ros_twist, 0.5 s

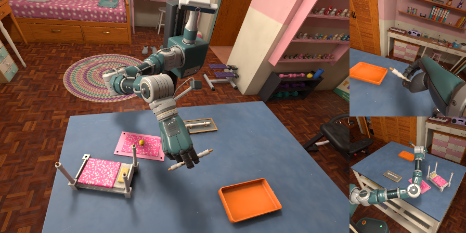R 613 -473 198, 39 28 -87, 84 -49 22, 7, tips 15 35 124, 24 57 125, 6 57 125, -10 42 56, -22 42 51. Base. Camera 733 -696 611, -48 49 -72, 60 79 13

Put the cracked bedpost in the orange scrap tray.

twist: {linear: {x: 0.174, y: 0.154, z: -0.073}, angular: {x: -0.41, y: 0.28, z: 0.20}}
gripper: {position: 0.000}
thumb: {thumb_x: 0.000, thumb_y: 0.000, thumb_z: 0.000}
index: {index_x: 0.000, index_y: 0.000, index_z: 0.000}
middle: {middle_x: 0.000, middle_y: 0.000, middle_z: 0.000}
ring: {ring_x: 0.000, ring_y: 0.000, ring_z: 0.000}
little: {little_x: 0.000, little_y: 0.000, little_z: 0.000}
cmd_vel: {linear: {x: 0.000, y: 0.000}, angular: {z: 0.000}}
